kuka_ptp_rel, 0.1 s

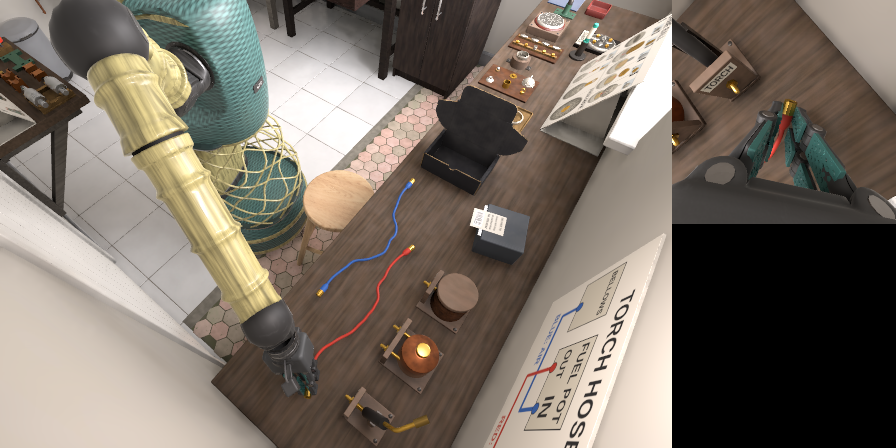R joints 148 30 -29 93 -6 -23 36, 700 -749 69, 33 -19 -93, -91 -33 -25, 15. Torso joints 427. Base. Camera 805 -814 889, -20 47 -86, 93 37 -2

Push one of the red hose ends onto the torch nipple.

PTP_REL {A1 0.09, A2 -0.31, A3 -0.09, A4 0.15, A5 -1.70, A6 0.19, A7 -2.14}
GRIP(0.0)
